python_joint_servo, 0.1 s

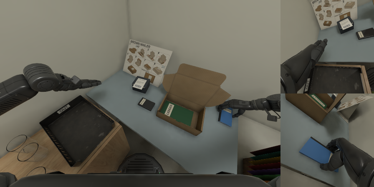R joints 71 74 -103 47 150 -66 -103, 389 -593 15, 1 1 -100, 58 81 1, 65, tips 15 8 125, 21 87 126, 4 88 125, -12 88 121, -28 85 109. L joints 59 75 -52 128 71 -71 45, 393 265 192, -8 -12 -99, -99 15 6, 30, tips 55 -104 75, 26 -143 97, 4 -154 102, -18 -145 98, -40 -123 85. Torso joints 372. Base. Head 0 49. Camera 69 0 586, 66 0 -75, 0 -100 0
right.servo_j([1.239, 1.289, -1.800, 0.823, 2.623, -1.156, -1.803])
right.gripper.move(0.065)
right.move_thumb(0.015, 0.008, 0.125)
right.move_index(0.021, 0.087, 0.126)
right.move_middle(0.004, 0.088, 0.125)
right.move_ring(-0.012, 0.088, 0.121)
right.move_little(-0.028, 0.085, 0.109)
left.servo_j([1.026, 1.311, -0.916, 2.231, 1.240, -1.233, 0.791])
left.gripper.move(0.030)
left.move_thumb(0.055, -0.104, 0.075)
left.move_index(0.026, -0.143, 0.097)
left.move_middle(0.004, -0.154, 0.102)
left.move_ring(-0.018, -0.145, 0.098)
left.move_little(-0.040, -0.123, 0.085)
torso.move(0.372)
base.move(0.000, 0.000, 0.000)
head.move(0.001, 0.851)

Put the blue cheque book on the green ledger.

right.servo_j([1.259, 1.307, -1.792, 0.848, 2.607, -1.167, -1.785])
right.gripper.move(0.050)
right.move_thumb(0.016, 0.037, 0.121)
right.move_index(0.021, 0.071, 0.125)
right.move_middle(0.004, 0.082, 0.124)
right.move_ring(-0.012, 0.086, 0.121)
right.move_little(-0.028, 0.086, 0.110)
left.gripper.move(0.029)
left.move_thumb(0.056, -0.104, 0.075)
left.move_index(0.027, -0.143, 0.097)
left.move_middle(0.004, -0.153, 0.103)
left.move_little(-0.040, -0.123, 0.086)
